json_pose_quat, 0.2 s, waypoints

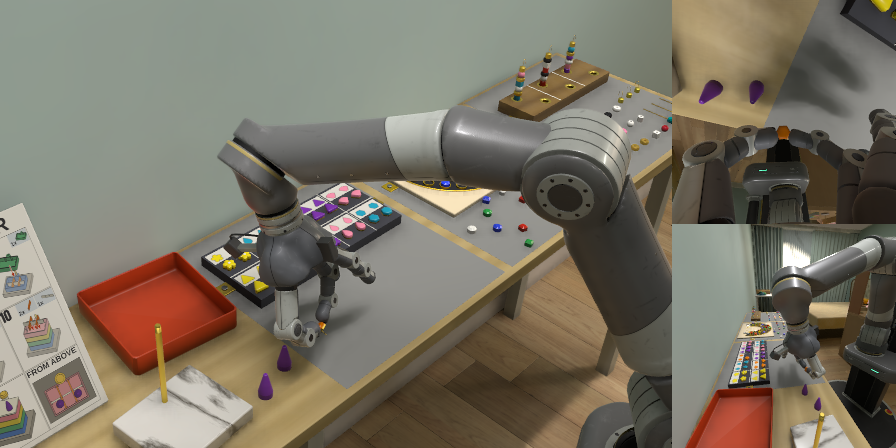R 548 8 61, -32 -4 -95, -5 -100 5, 12, tips 0 -20 158, 30 113 166, 0 16 160, -30 113 166. Base. Camera 217 899 939, 27 -76 -59, -93 -37 5
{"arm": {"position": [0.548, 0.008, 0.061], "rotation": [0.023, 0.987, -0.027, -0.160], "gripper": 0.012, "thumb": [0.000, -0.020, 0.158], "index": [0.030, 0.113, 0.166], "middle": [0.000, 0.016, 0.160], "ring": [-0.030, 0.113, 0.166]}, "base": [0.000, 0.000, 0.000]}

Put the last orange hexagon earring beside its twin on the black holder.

{"arm": {"position": [0.606, -0.106, 0.073], "rotation": [0.038, 0.944, -0.326, 0.025], "gripper": 0.000, "thumb": [0.000, -0.018, 0.157], "index": [0.030, 0.114, 0.165], "middle": [0.000, 0.014, 0.159], "ring": [-0.030, 0.114, 0.166]}}
